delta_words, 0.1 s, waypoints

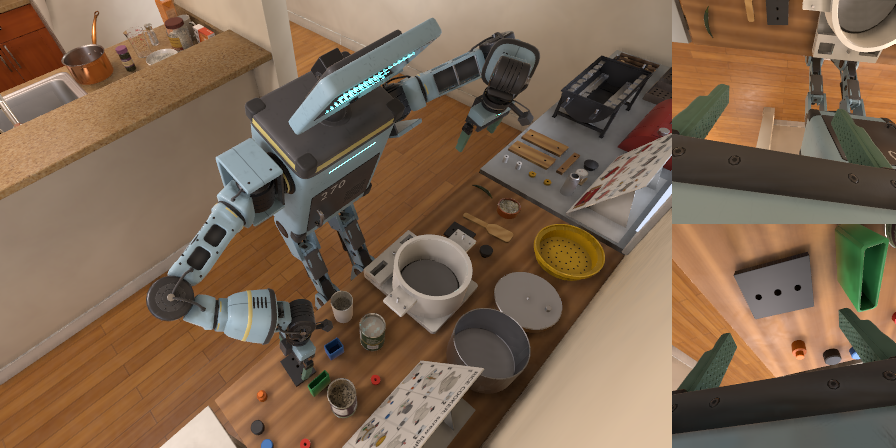R -197 1118 394, -22 96 -15, 59 0 -81, 110. L 332 728 848, -11 98 16, -82 0 -57, 110. Base. Camera 1209, -5 79 62, 100 7 0

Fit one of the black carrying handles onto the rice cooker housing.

R left 11 down 47 near 5 tipaway 0 L near 1 tipnear 1 B500500500
